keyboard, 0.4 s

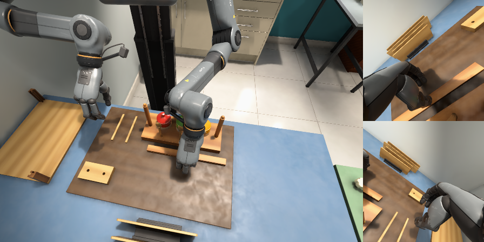R -251 438 337, -1 100 1, -25 1 -97, 37, tips 17 20 124, 26 73 125, 6 73 124, -13 40 66. L 13 574 227, 3 98 18, 19 -19 96, 35, tips 17 -21 123, 26 -73 124, 6 -73 125, -13 -40 66. Base. Camera 631, 0 83 55, 100 0 0

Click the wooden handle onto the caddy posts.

R> x1 L> z9 thumb -2 13 0 index 0 3 1 middle 0 4 0
